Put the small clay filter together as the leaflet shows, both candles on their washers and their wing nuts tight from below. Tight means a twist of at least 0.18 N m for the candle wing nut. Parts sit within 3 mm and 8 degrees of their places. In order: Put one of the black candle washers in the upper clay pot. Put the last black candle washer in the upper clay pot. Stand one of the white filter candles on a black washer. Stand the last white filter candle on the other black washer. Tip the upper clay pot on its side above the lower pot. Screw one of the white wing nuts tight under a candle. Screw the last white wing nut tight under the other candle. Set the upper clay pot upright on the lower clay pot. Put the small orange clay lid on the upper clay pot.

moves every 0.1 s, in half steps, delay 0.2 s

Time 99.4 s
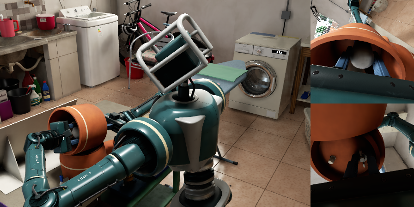C524 R438656543447476419581512443022e526646627 L427651526553524581511593465048e426646413

R502504500443474408500e482460500
R502504502441474409500
R502504502443474408500
R500504502441474407500e481460496
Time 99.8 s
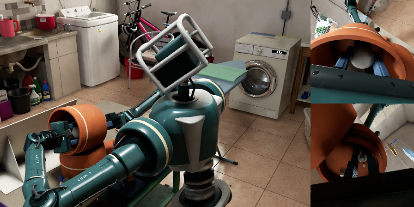C524 R438656543447476419577447465022e524640627 L427651526553524581511593465048e426646413

R498502502443476410500
R497502505458482431500
R497504505471488451500
R500500500507504513500 L500500500500500500500
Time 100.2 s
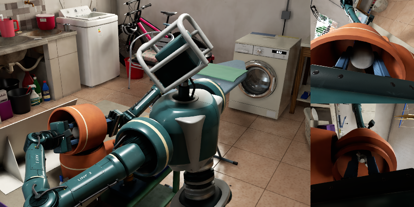C524 R438655542448476418529405509021e520633626 L427651526553524581511593465048e426646413

hold
R500500500
hold
hold
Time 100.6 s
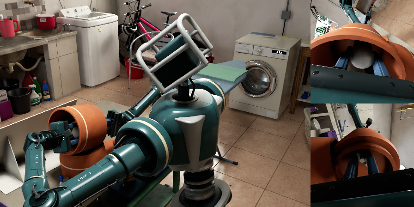C524 R438656542448476418522404514020e520633626 L427651526553524581510593465048e426646413

R500500502503500503510 L500500502500500498508
hold
L500500500
R500498500
hold
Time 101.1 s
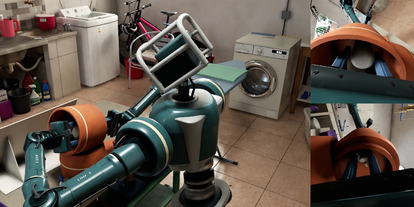C524 R438656543448476418523404513030e520633626 L427651526553524581511593465056e426646413

R502502502 L497500497
R507506513 L489498488
R519510533 L477490468
R529512547505502503500e534482513 L466486450
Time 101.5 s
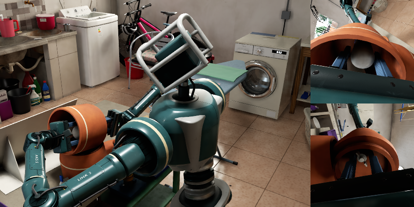C524 R439656543448476418524404513030e521633627 L426651526553524581511593465056e426645413

R529518547521504512500e542476515 L462484441500498498500
R524518542538508522500e541474511 L461484445494496489500
R518520537550508530500e543472511 L472490465481492471500
R516520535554504533500e543486509 L484496485470488455500
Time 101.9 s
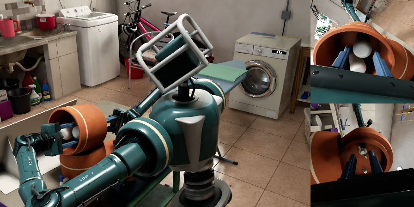C524 R444659552447482417530405502030e529629630 L419648515552524582513593464056e430641407

R514522536554502533500 L489500496464486447500
R514522536554500533500 L487500499463484445500
R514522534554496533500 L486502501466484446500
R514522534554494533500 L488502503466486446500
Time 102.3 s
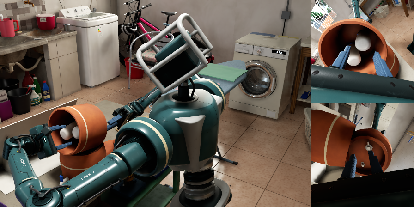C524 R448663560446502416551421466030e538625631 L415647512553524581545573449056e430640407

R512522536554492533500e529482502 L488502503464486447500
R514522536554488533500e529488502 L487502505464484447500
R514520538554484531500e525490501 L487504505464484447500
R514522536554482529500e520490500 L487504505464484447503
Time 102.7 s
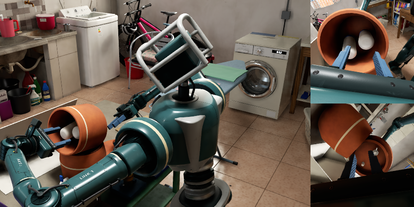C524 R450668566447520418567450445030e542621631 L413647512553524581571540442056e428640408

R512522536554480529500e514490499 L489504506464484447500
R514522536552476530503e514488499 L489504506464484447500
R514520538551474528500e512496499 L489504506464484447500
R514522538551472526500e512496499 L489504506464484447500
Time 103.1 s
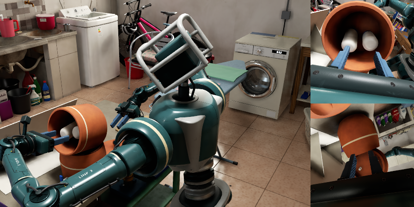C524 R453673575450542424583496444030e548619631 L410648513553524582585487449059e427640410

R515522540551468526500 L489504506464484447500
R515522540550466524500 L489504506464486447500
R514522538548464522500e504492499 L489504506466486446500
R514522538547462520500e506502501 L487504507464484447500
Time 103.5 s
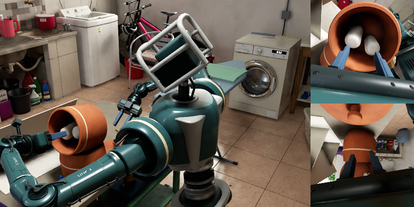C524 R456677582455558432589527464033e550618631 L408649514553524582578448465059e425640412

R514520538545460519500e504506501 L490504508464484447500
R517520539547458516500 L490504508464484447500
R517520539544456515500 L489504506464484447500
R514520538542454513500 L489504506464484447500
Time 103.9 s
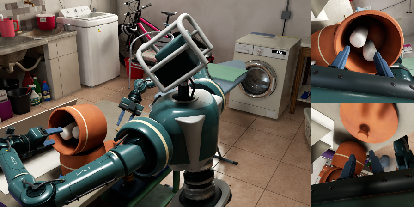C524 R460682592463575445587548508033e551617631 L405649516553523582548412494059e423640415

R515520540541452509500 L490504508464484447500
R515520540541450507500 L490504508464484447500
R517518539538450506500 L490504508464484447500
R517518539538448504500 L489504506466486450500
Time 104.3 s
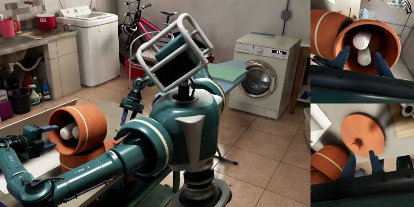C524 R463687600473587460572546551033e549616631 L403650518553524582509403522059e422639417

R517518541535446502500 L491502506474488459500
R517520539534446499500e488504501 L495502503481492471500
R517520539532446497500 L498502502491496488500
R515516542532444495500
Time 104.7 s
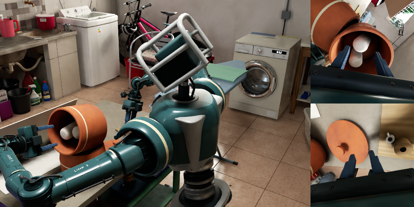C524 R466690608481595474548532582033e547615631 L401651519553523582477411540059e421639418

R517516541529444492500 L500500500500500500500
R514516538526448490500
R513514530521456491500
R509508521515470493500
